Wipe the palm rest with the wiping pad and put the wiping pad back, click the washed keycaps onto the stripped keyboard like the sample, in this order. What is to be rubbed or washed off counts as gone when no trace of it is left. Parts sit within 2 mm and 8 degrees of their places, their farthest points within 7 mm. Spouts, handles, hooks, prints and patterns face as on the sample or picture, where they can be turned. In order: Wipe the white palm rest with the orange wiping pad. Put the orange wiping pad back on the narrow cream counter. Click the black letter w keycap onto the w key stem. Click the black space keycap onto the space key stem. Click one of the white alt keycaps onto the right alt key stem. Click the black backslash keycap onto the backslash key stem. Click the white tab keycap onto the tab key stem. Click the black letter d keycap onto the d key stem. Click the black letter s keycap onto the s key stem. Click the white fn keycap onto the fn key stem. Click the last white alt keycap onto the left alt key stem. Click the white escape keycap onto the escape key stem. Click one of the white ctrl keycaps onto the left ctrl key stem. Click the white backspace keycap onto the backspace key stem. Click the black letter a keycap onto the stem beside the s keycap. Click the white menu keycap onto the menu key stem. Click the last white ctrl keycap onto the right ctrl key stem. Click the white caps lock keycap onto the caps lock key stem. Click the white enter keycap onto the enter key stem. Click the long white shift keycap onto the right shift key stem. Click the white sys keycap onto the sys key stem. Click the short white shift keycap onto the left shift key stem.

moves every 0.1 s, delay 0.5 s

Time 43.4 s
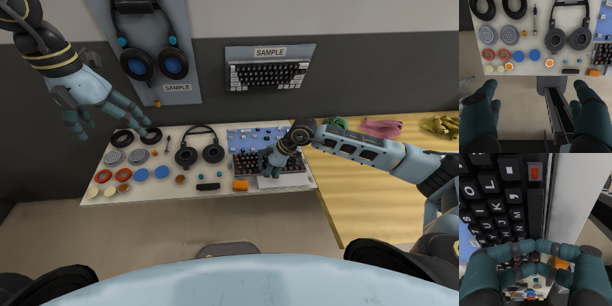C555 R532631325464593497508500400000t519494608i519506608m481506609r481494609e613568281 L434564315500600500600500508111t519566631i519434631m481434631r481566631e382530262

hold
R502508498
R502504498
R502496498
R504489500499498502500
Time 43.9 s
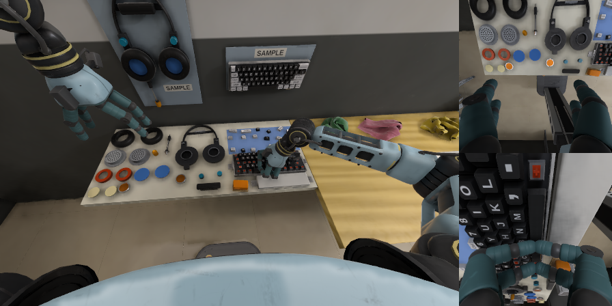C555 R532632326466594498508501400000t518494605i519506605m481506609r481494609e612569283 L434564315500600500600500508111t519566631i519434631m481434631r481566631e383530264

R509487506500491502500t500500501i500499501m500498498r500502498
R516487515500483502500t500497501i500503501m500503500r500497500
R527491527500471501500t500495501i500506501m500506500r500494500
R537495538500460500500t500494501i500507501m500507500r500494500
R546498546500452500500t500495500m500506500r500494500
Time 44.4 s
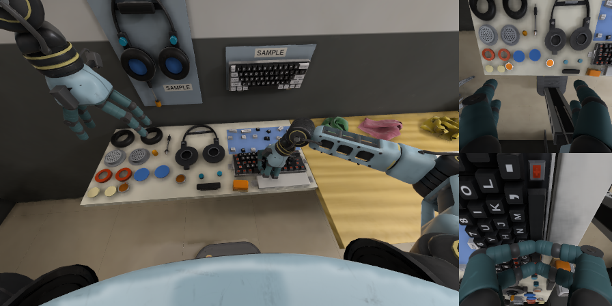C555 R532632325466594497508500400000t519494607i519506607m481506609r481494609e613568282 L434564315500600500600500508111t519566631i519434631m481434631r481566631e382530263

R551499551500448500500t500497500
R554499553500446500500
R554499552501446500500i500501500
R550500547503451499500
R543502540505458499500
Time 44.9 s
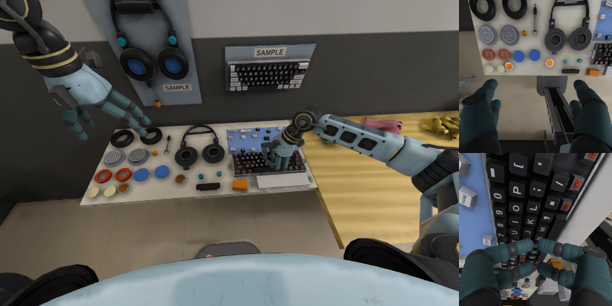C555 R542628334468594485542500409007t519488609i519512609m481511609r481489609e609568286 L434564315500600500600500508111t519566631i519434631m481434631r481566631e382530263

R531507528507470498500
R520510517507481498500
R511510508505490498500
R505508503
hold
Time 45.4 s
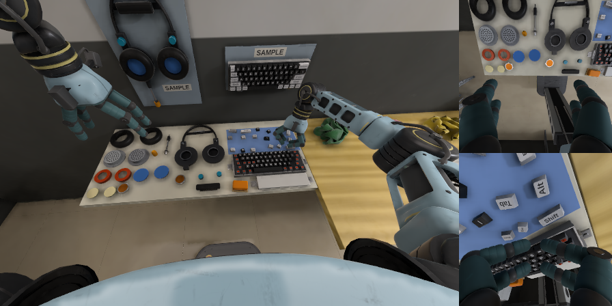C555 R563629355484594468591502460011t519486609i519514609m481514609r481486609e592566300 L434564314500600500600500508111t519566631i519434631m481434631r481566631e382530262

hold
hold
hold
R500504499
R500509498
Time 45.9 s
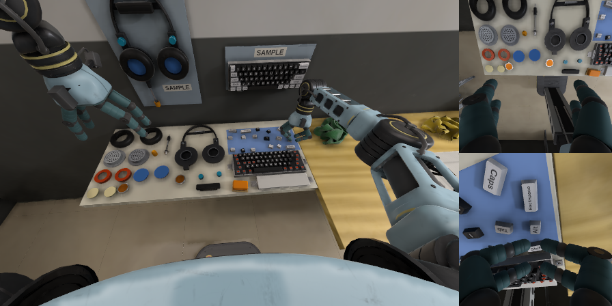C555 R570632361492595471598502481011t519486609i519514609m481514609r481486609e588566302 L434564314500600500600500508111t519566631i519434631m481434631r481566631e382530262

R500512498
R500512498
R500508499
R500504499
hold
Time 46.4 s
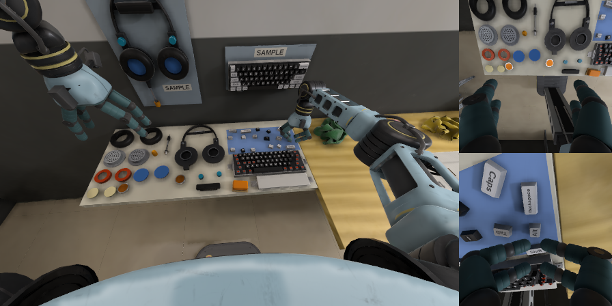C555 R570634361493596472598502481011t519486609i519514609m481514609r481486609e587567302 L434564314500600500600500508111t519566631i519434631m481434631r481566631e382530262

Rt500505500i500495500m500495500r500505500
hold
Rt500505500i500495500
Rt500501500i500500499m500495500r500505500
Rt500500499i500500499m500495500r500505500
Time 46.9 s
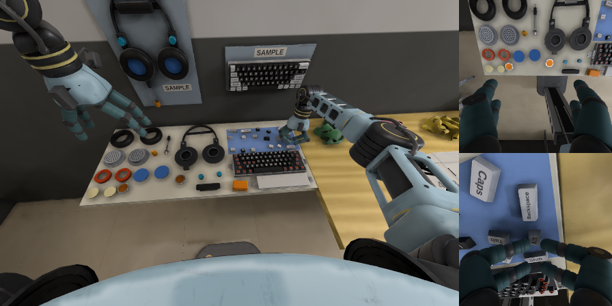C555 R570637361493596472598502481011t519486609i519514609m481514609r481486609e586568303 L434564314500600500600500508111t519566631i519434631m481434631r481566631e382530262

Rm500495500r500505500
Rt500502499i500497499m500500499r500500499
Rt500504498i500495497m500498497r500502497
hold
hold
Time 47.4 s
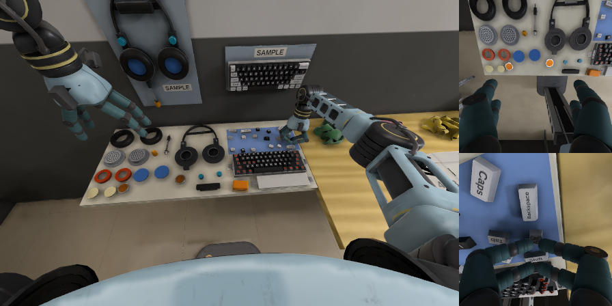C555 R570637361493596472598502481005t519490610i519511610m481508609r481492609e586568303 L434564314500600500600500508111t519566631i519434631m481434631r481566631e382530262

R500497498
R500494498
R500490498
R500487499
R500489499
hold
R500497498
hold
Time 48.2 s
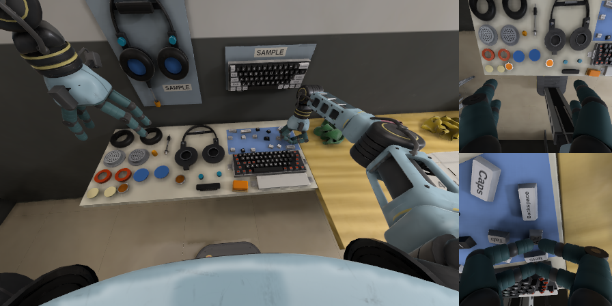C555 R570636361493596472598502481005t519490609i519511609m481506608r481493608e587567302 L434564314500600500600500508111t519566631i519434631m481434631r481566631e382530262

hold
hold
R499497496499503500500
R496493492497507499500
R490488482496516499500
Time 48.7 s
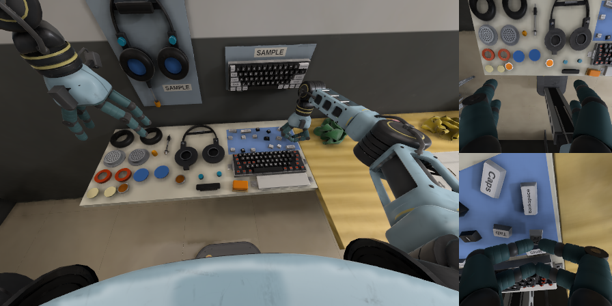C555 R570633361493596472598502481005t519490609i519511609m481506608r481493608e588566302 L434564314500600500600500508111t519566631i519434631m481434631r481566631e382530262

R484484471496527500500
R478486459497538501500
R474489450498548502500
R471493446498553502500
R470496444498556502500
R471498446498555503500
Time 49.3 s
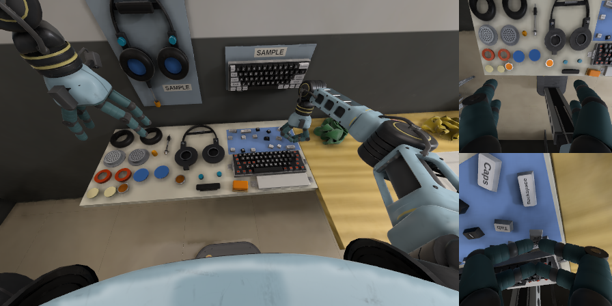C555 R568630357489595470594500467005t519490609i519511609m481506608r481493608e593566299 L434564314500600500600500508111t519566631i519434631m481434631r481566631e382530262

R473499449498552503500
R478500459498542503500
R484501469499531503500
R490501481499519502500
R495502490
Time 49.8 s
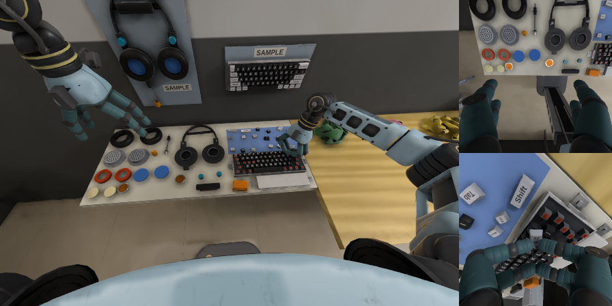C555 R556628338471594484550501413005t519490609i519511609m481506608r481493608e613566282 L434564314500600500600500508111t519566631i519434631m481434631r481566631e382530262

R498504496
R499506498
R500508499
R500507499t500502499i500496498
R500505499t500501500i500499500m500499500r500501500
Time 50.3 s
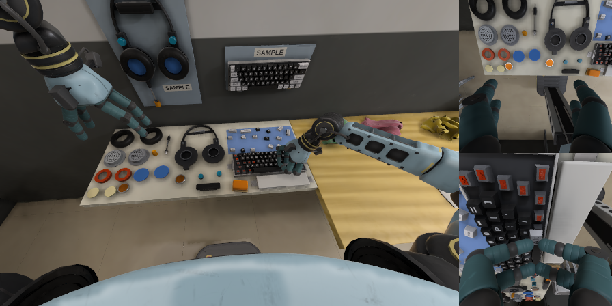C555 R550628327465594497510501401005t519490609i519511609m481506608r481493608e619563272 L434564315500600500600500508111t519566631i519434631m481434631r481566631e382530263

Rt500499500i500501500m500501500r500499500
Rt500497500i500504500m500504500r500496500
Rt500497500m500504500r500496500
Ri500501500m500504500
R500499499r500498500
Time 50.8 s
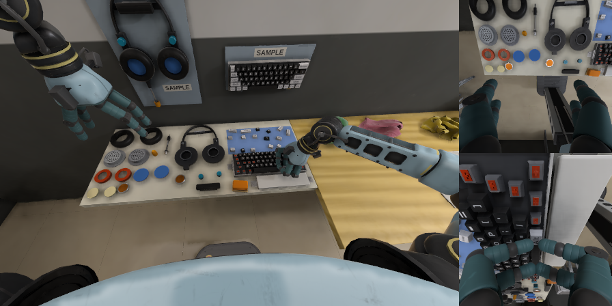C555 R550631326464593497509500400004t519490609i519511609m481506608r481493608e619564272 L434564315500600500600500508111t519566631i519434631m481434631r481566631e382530262

R500496499
R499493499
R499493499
Rt500505500i500495500m500496501r500504501
hold
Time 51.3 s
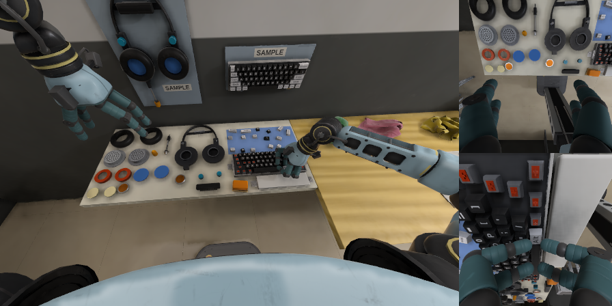C555 R550631326464593497509500400009t519488609i519514609m481511608r481489608e619564272 L434564315500600500600500508111t519566631i519434631m481434631r481566631e382530263

Rt500505500i500495500m500496501r500504501
Rt500505500i500495500m500495501r500505501
R500500499t500501499i500499499m500499499r500501499
R500502499t500502498i500496497m500496497r500504497
R500505499t500502499i500497498m500497498r500503498
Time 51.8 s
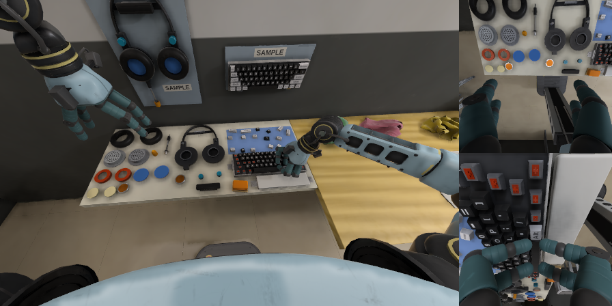C555 R549630326464593497508500400006t519490609i519511609m481510609r481490608e619564272 L434564315500600500600500508111t519566631i519434631m481434631r481566631e382530262

R500508499t500503499i500496498m500496498r500504498e499499503
R500511499t500502500i500497499m500497499r500503499
R500512499
R500515498t500502499i500496498m500496497r500504497
hold
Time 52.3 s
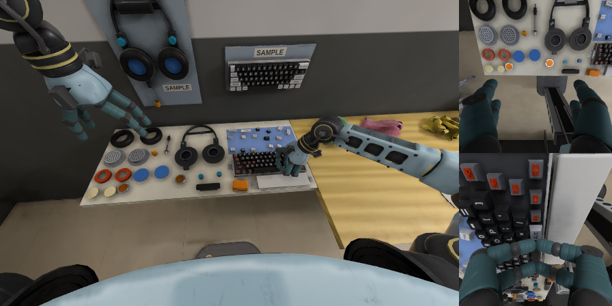C555 R549630326464593497509500400000t519494608i519507608m481506609r481494609e619564272 L434564315500600500600500508111t519566631i519434631m481434631r481566631e382530262

R501513498
hold
Ri500497501
hold
hold
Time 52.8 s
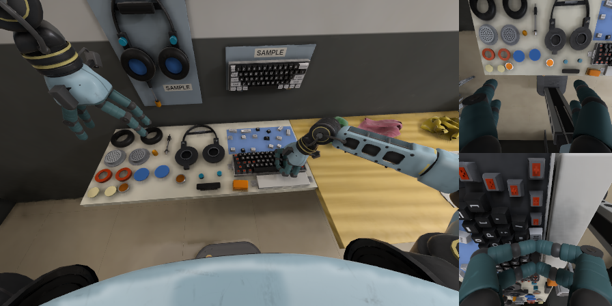C555 R550632327465594498509501400000t518495606i519506606m481506609r481494609e619564273 L434564315500600500600500508111t519566631i519434631m481434631r481566631e383530263

R501508498
R501504498
R501496499
R500488502
R497486512500502502500t500500502i500498501m500498498r500502498
R493487526500503502500t500496501i500502501m500503500r500497500
R488492544500506501500t500494501i500505501m500505500r500494500
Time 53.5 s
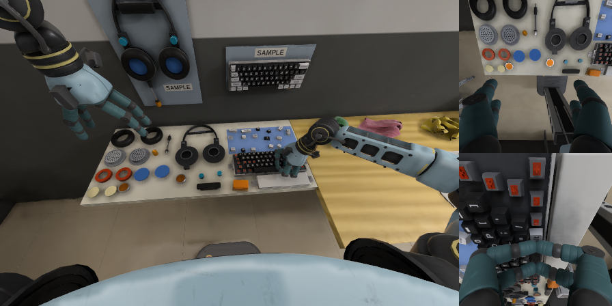C555 R550632327466594498509501400000t518495605i519506605m481506609r481494609e619564274 L434564315500600500600500508111t519566631i519434631m481434631r481566631e383530264

R484496561500507500500t500494500m500506500r500494500
R482498572500509500500t500495500i500506500m500506500r500494500
R481499576501509500500i500504500
R481500571501509500500t500498500m500502500
R484502561501508500500
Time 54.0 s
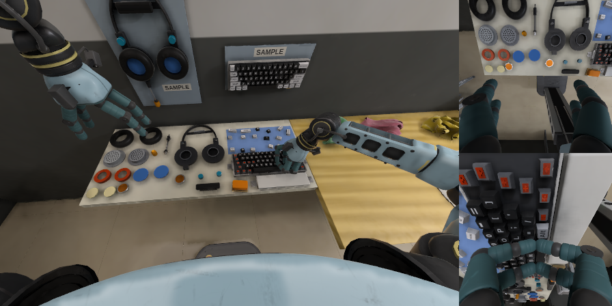C555 R548628332464593498507500400000t519493609i519508609m481508609r481493609e616564277 L434563315500600500600500508111t519566631i519434631m481434631r481566631e382530263

R488506544
R493510528502504499500
R496510514
R499508505
hold
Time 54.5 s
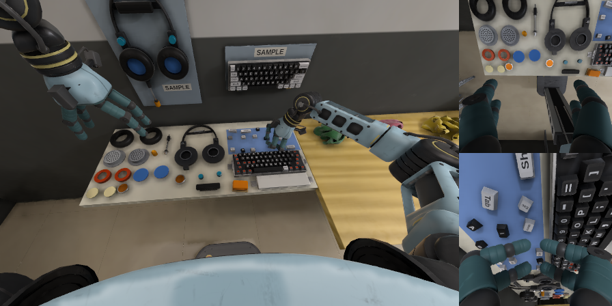C555 R541628360464593501495499400011t518486609i519514609m481514609r481486609e598569295 L434563314500600500600500508111t519566631i519434631m481434631r481566631e382530262

hold
hold
hold
R500505499
R500510499
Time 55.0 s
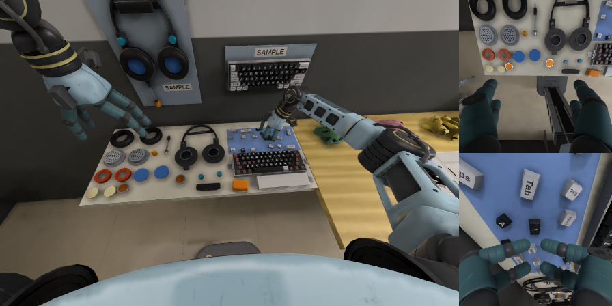C555 R539632370464593503491500400012t518486609i519514609m481514609r481486609e591570299 L434563314500600500600500508111t519566631i519434631m481434631r481566631e382530262

R500513499
R500512499
R500508499500500501500
hold
hold
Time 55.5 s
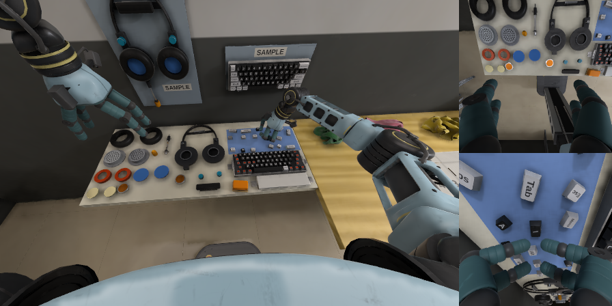C555 R539633370465593504491500400012t518486609i519514609m481514609r481486609e591571299 L434563314500600500600500508111t519566631i519434631m481434631r481566631e382530262

Rt500505500i500495500m500495500r500505500
hold
Rt500505500i500495500m500495500
Rt500501500i500500499m500495500r500505500
Rt500500499i500500499m500495500r500505500
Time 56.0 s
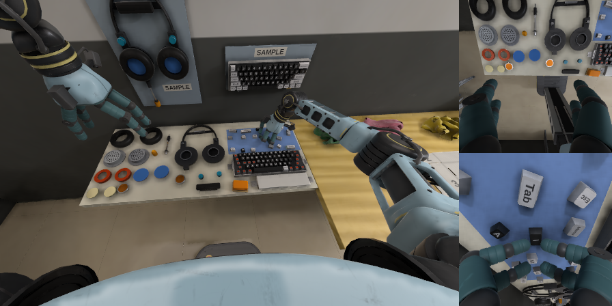C555 R538637370464593503491500400012t518486609i519514609m481514609r481486609e590572299 L434563314500600500600500508111t519566631i519434631m481434631r481566631e382530262

Rr500505500
Rt500502499i500497499m500499499r500501499
Rm500499498
hold
R501497499i500497498
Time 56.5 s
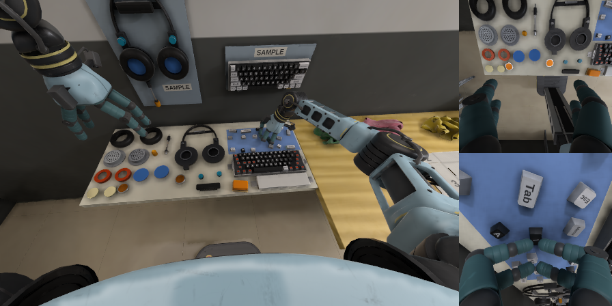C555 R539637370464593503491500400005t519490609i519511609m481507609r481493609e590572299 L434564314500600500600500508111t519566631i519434631m481434631r481566631e382530262

R501495499
R500490499r500501499
R500487499
R500489499
R500493499
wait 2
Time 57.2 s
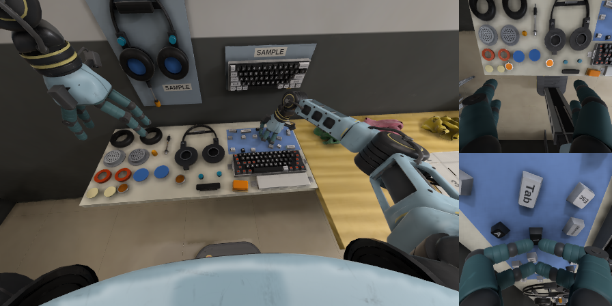C555 R539635370464593503491500400005t519490609i519511609m481507608r481493609e591572299 L434564314500600500600500508111t519566631i519434631m481434631r481566631e382530262

hold
R501496497500497500500
R502493495500492500500t500503498i500496498
R506492490500480500500
R511492484500467500500
R515492478500454500500
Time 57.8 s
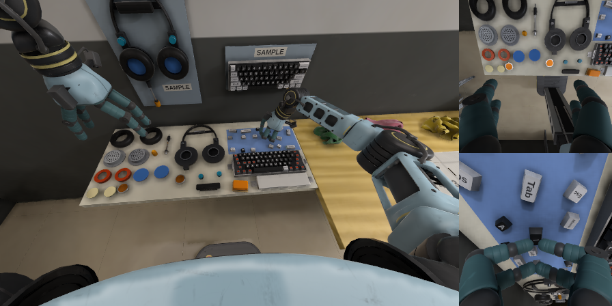C555 R539633370464593503491500400005t519490609i519511609m481507608r481493608e591571299 L434564314500600500600500508111t519566631i519434631m481434631r481566631e382530262

R519492474500445500500i500495497m500498498r500502498
R522492472499440500500
R524492472499437500500
R526493473499437499500r500502499
R527494475499437499500m500498499
